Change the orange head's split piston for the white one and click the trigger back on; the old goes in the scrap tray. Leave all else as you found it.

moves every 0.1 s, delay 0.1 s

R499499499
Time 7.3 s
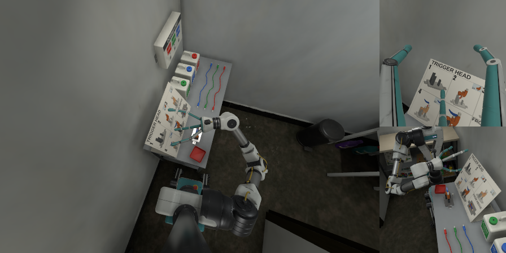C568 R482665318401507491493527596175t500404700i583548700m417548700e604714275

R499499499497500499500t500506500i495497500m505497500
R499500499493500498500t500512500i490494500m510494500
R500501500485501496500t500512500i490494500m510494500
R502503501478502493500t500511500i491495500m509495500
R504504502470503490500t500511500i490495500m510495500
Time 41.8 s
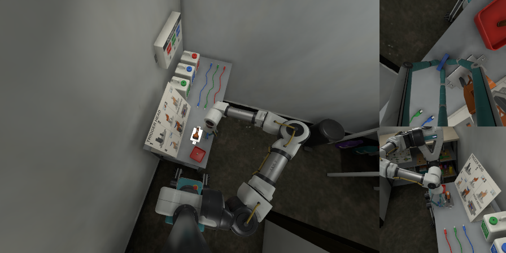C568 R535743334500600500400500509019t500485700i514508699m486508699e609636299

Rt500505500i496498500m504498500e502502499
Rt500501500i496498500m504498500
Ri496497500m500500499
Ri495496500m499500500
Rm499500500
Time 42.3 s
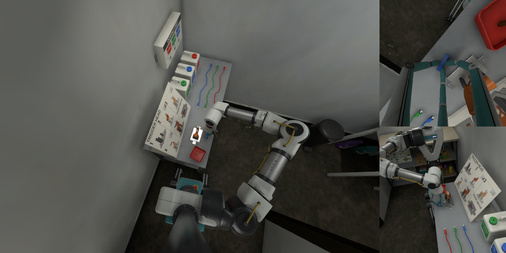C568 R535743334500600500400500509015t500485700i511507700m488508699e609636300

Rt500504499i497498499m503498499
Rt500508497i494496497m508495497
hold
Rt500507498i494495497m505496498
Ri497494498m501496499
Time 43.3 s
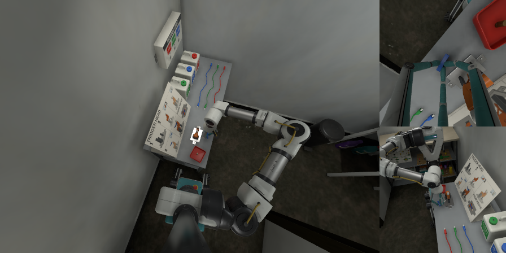C568 R535738334500600500400500509009t500486700i507506699m492506698e609633299

R493438500497502501500
R490435499495503501500
R484436499492504501500e490476500
R477440500488506501500e481478507
R471450500484508502500
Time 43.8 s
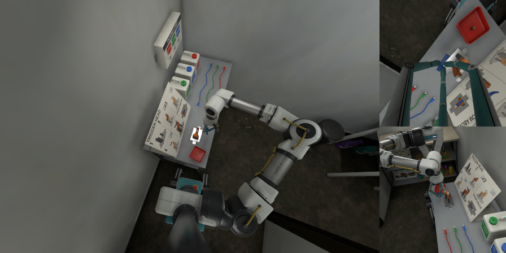C568 R530712334499600492401500513009t500486700i507506699m492506699e607623298

R466464500482509503500
R465484500481510503500
R466506500482509503500
R473523499486508502500
R483531499491505501500
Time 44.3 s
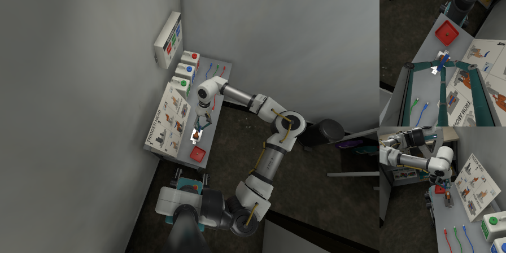C568 R517706332493594467403502526009t500486700i507506699m492506699e595626306

R491527499
R496516499
hold
hold
hold
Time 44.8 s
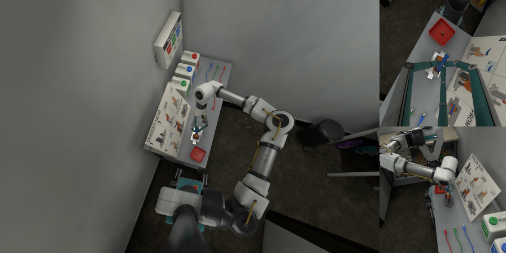C568 R514713332492593464404502528009t500486700i507506699m492506699e593631308

hold
R499506500501499499500
R499512500i497494498m504496498
R499515500501499499500
R499513500
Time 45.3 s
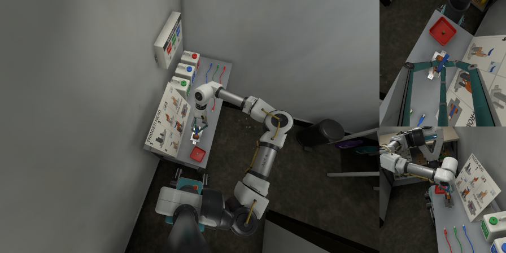C568 R515717332493593464404503527009t500486700i507506699m492506698e593632309

R499508501i495496498
R499503501t500505499i497497499m502497499
Rt500502500i499499500m500499500
Rt500499500i501500500m499500500
Rt500499500i502500500m498501501
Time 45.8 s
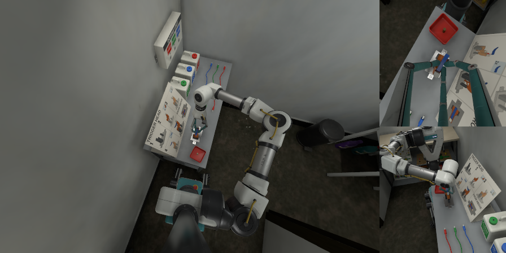C568 R515719333493593465404503527010t500486700i507507699m493507698e592633309

Rt500498500i502500500m497501501
Rt500498500i503501500m496501501
Rt500494500i507503500m492503500
Ri508504500m489503500
Rm489503500
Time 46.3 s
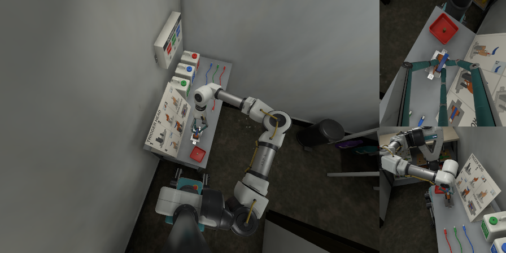C568 R515719333493593465404503527024t500479700i515510699m485510699e592633309

Ri504501501m492502501
Rm498500501
Rm502499500
hold
Rm502499500
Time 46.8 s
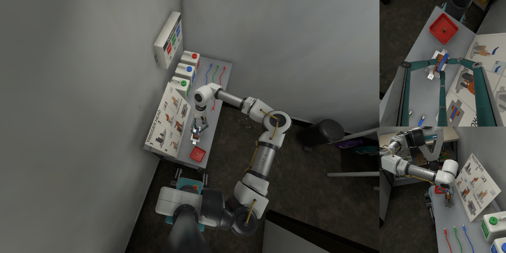C568 R515719333493593465404503527031t500478700i519511700m480511699e592633309

hold
hold
R499492498
R498485497501499500500
R497482497504499499500
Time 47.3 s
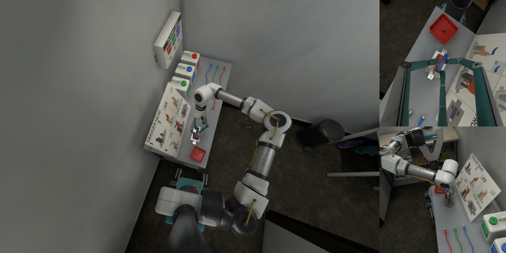C568 R515717332493593465404503527031t500478700i519511700m481511700e593632309

R495485498508498498500
R493491500513497498500
R492495501517496497500
R492499501520496497500
R492500501520496497500
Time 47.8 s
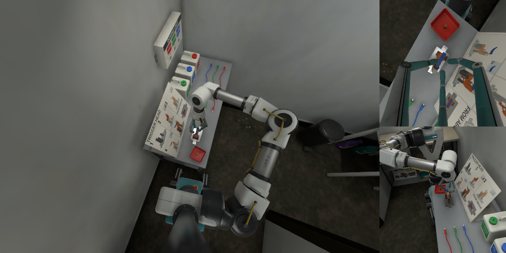C568 R513714334497598483403501523030t500478700i519511700m481511700e593624307

R492502501516497498500
R494503501512498498500
R496502500507499499500
R498501499504499499500
hold
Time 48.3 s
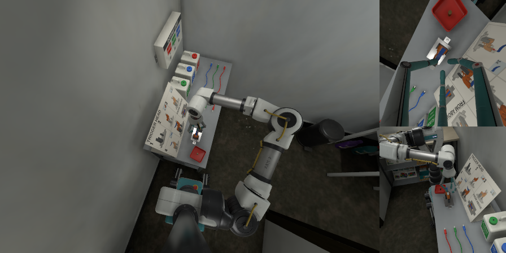C568 R511715335500600500402500520030t500478700i519511700m481511700e592619306

hold
hold
hold
R499501499
R499504499
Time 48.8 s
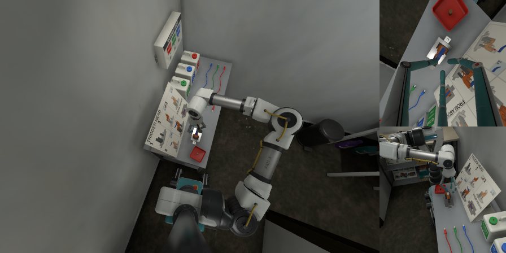C568 R511715335500600500402500520030t500478700i519511700m481511700e592619306

R499506500
R499507499
R499507499
R499509499
R498510500
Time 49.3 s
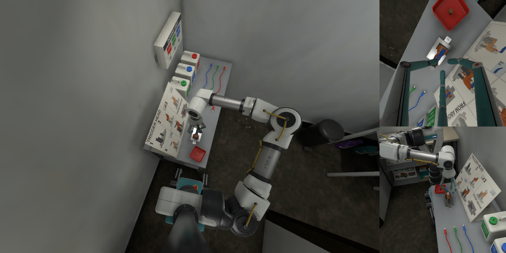C568 R511717336500600500402500520030t500479699i519511700m481511700e591620307

R498512500
R498514500t500499501
R498516500
R499500501500500500500
R498499500500500501500
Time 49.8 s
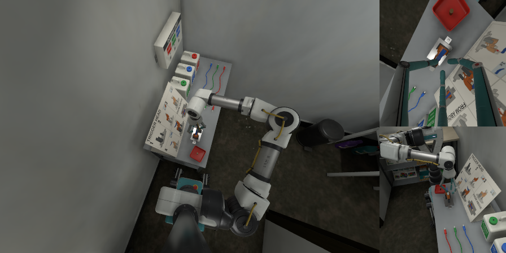C568 R511717337502600500402502520029t500480698i519511700m481511700e590621308

Rt500498503
hold
hold
hold
R499499499
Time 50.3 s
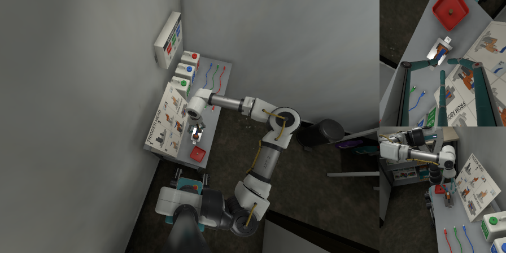C568 R511716336501600500402501520030t500478700i519511700m481511700e591620307

R499495499t500499500
R499491499
R499488499
R499490499t500501499
hold
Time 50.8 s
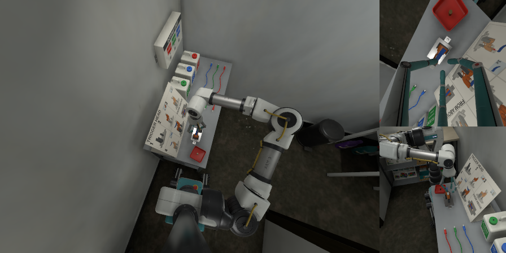C568 R511714335500600500402500520031t500478700i519511700m481511700e592619306

hold
hold
R500485499501500502500
R501473498503500504500t500497500i502501500m498501500
R504465497507500510500t500492500i507504500m493504500
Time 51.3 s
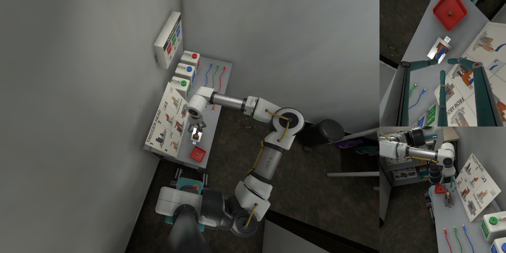C568 R511710335498600501402498520031t500478699i519511700m481511700e594617304

R507467496511500514500t500487500i512507500m489507500
R510473496513500517500t500484500i514508500m486508500
R510478496514500519500t500483500i515508500m485509500
R509482496514500519500t500483500i515509500m485509500
R509485496514500519500t500484500i515509500m485509500
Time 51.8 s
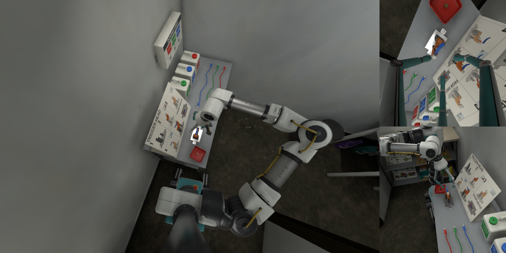C568 R514698336475595519406472517080t500453700i540523700m460523700e614619290

R509487496514500519500t500484500i515509500m485509500
R509489496514500519500t500486500i513507500m487507500
R509490496514500519500e542531453
R509491497514500519500e540532450
R509491496514500519500
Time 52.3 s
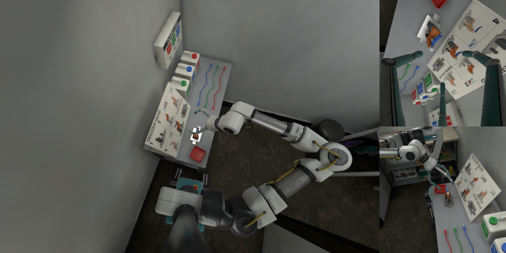C568 R516693336450579537418444509119t500434700i557533700m443533700e632630272

R508492497514500519500
R507493497513500517500
R505494498510500514500
R503496498507500508500
R500497499503500504500
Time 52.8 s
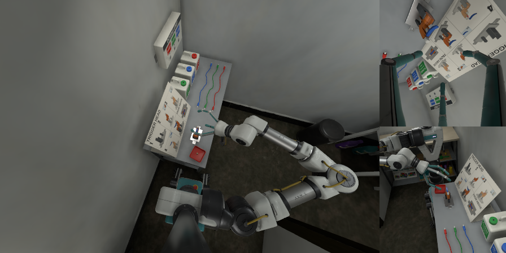C568 R518689336435558548432426498119t500434700i557533700m443533700e641642256

hold
hold
hold
hold
hold
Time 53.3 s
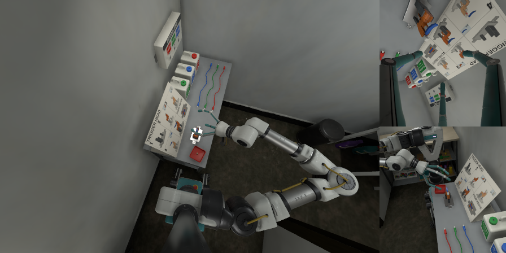C568 R518688336434557549433425497119t500434700i557533700m443533700e641642255

hold
R497500499
hold
hold
hold
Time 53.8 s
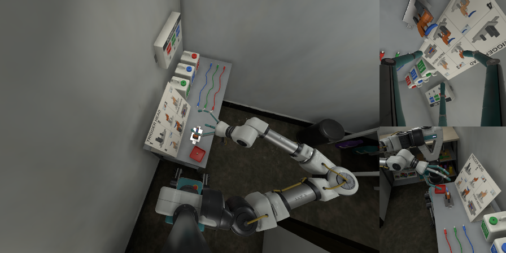C568 R518689336434557549433425497119t500434700i557533700m443533700e641642256

hold
hold
hold
hold
hold
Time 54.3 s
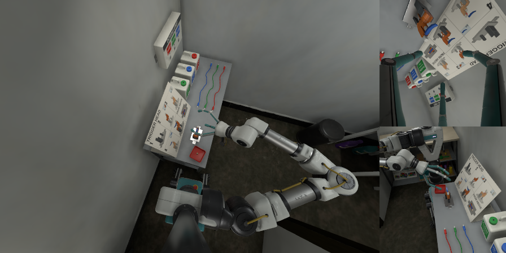C568 R518689336434557549433425497119t500434700i557533700m443533700e641642256

hold
hold
hold
hold
hold
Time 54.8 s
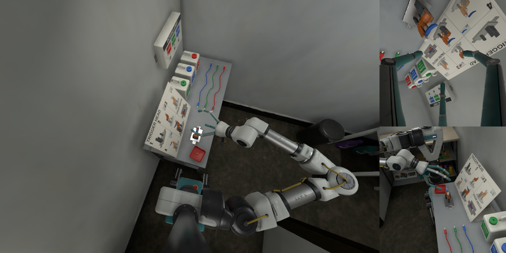C568 R518689336434557549433425497119t500434700i557533700m443533700e641642256

hold
hold
hold
hold
hold
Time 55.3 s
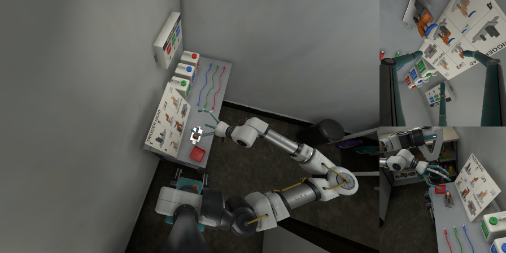C568 R518689336434557549433425497119t500434700i557533700m443533700e641642256

done
